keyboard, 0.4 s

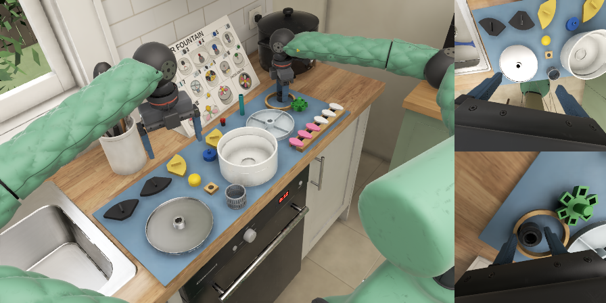R 134 761 1153, 0 100 1, 21 1 -98, 56. L -177 541 643, 0 100 0, 91 0 42, 110. Camera 799, -6 67 74, 100 10 0

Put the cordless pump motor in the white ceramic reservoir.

R> x51
